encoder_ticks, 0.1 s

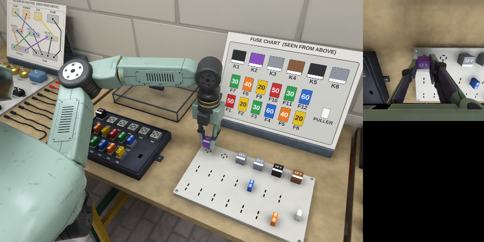R joints -36 112 81 106 67 92 -73, 657 -163 51, 0 0 -100, 2 -100 0, 27. Torso joints 583. Base. Camera 80 -411 675, 65 39 -65, 47 -88 -5
1634,3317,2974,3259,2810,3090,1217,27,583,0,0,2048

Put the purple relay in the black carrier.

1591,3342,2925,3248,2771,3130,1249,0,583,0,0,2048
